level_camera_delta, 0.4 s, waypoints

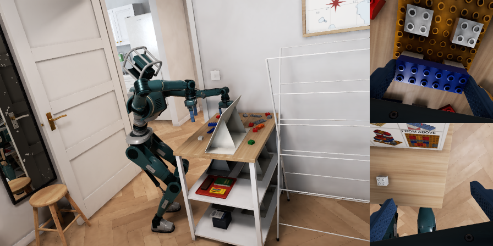R -29 534 1628, 0 100 0, -18 0 -98, 110. L 231 728 2113, 0 100 -1, 92 0 -38, 94. Base. Camera 1531, -6 33 94, 99 17 0

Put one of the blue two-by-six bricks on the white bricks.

R500500500 L499502501499500501515 B500500500
